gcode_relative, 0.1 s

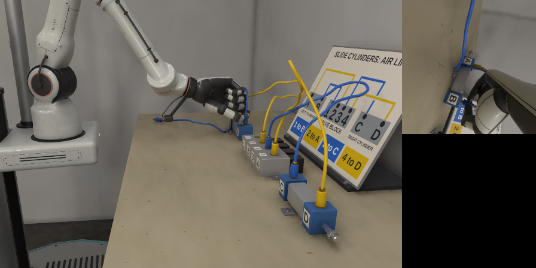R 655 -206 69, 68 -61 -41, 67 75 1, 0, tips 24 51 155, 26 80 156, 9 62 93, -14 58 83, -31 58 75. Base. Camera 244 -1207 332, 24 93 -28, 97 -25 0

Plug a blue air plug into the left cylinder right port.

G91 G1 X-0.8 Y-0.4 Z-1.6
M100 (thumb) -0.3 1.0 -0.9
M100 (index) 0.4 -1.1 -0.9
M100 (middle) 0.0 0.0 -1.1
M100 (ring) -0.9 1.5 -0.5
